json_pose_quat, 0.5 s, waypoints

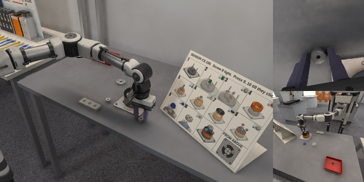R 583 -497 19, 0 0 -100, -10 100 0, 32. Base. Camera -76 -909 693, 69 46 -57, 55 -83 0
{"arm": {"position": [0.583, -0.497, 0.019], "rotation": [0.001, 0.048, -0.999, 0.000], "gripper": 0.032}, "base": [0.000, 0.000, 0.000]}

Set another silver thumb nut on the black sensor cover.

{"arm": {"position": [0.583, -0.497, 0.017], "gripper": 0.016}}
